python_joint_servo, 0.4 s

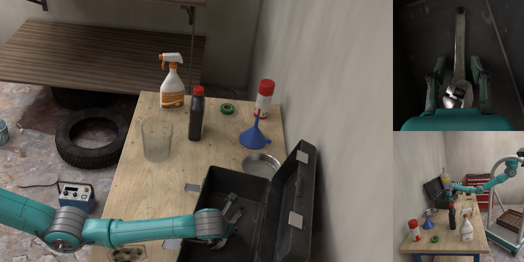R joints 43 55 52 33 -87 -57, 1006 -487 26, 59 19 -79, 31 -95 0, 45. Camera 386 -958 1097, 52 54 -66, 76 -65 6
arm.servo_j([0.752, 0.957, 0.908, 0.573, -1.512, -1.003])
arm.gripper.move(0.045)

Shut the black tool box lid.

arm.servo_j([0.751, 0.968, 0.993, 0.570, -1.563, -0.929])
